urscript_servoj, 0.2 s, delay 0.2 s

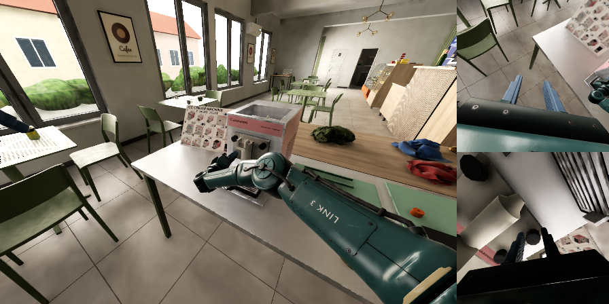R joints 86 -8 -140 44 -145 87 -121, 701 -165 155, 71 -70 1, 29 29 -91, 34. L joints 147 68 -119 100 -86 76 30, 510 380 412, 64 0 -77, 0 -100 0, 43. Torso joints 376. Base. Camera 118 -19 529, 85 -18 -50, -20 -98 0
servoj([1.5060, -0.1347, -2.4386, 0.7729, -2.5344, 1.5228, -2.1072]) # right
rq_move(177) # right
servoj([2.5725, 1.1803, -2.0838, 1.7441, -1.4944, 1.3282, 0.5194]) # left
rq_move(155) # left
set_torso([0.376])
set_base([0.000, 0.000, 0.0000])

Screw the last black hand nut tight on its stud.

servoj([1.4715, -0.0978, -2.3206, 0.7737, -2.6567, 1.5508, -1.5864]) # right
rq_move(255) # right
servoj([2.5734, 1.1802, -2.0835, 1.7440, -1.4939, 1.3290, 0.5194]) # left
set_base([0.000, 0.000, -0.0001])
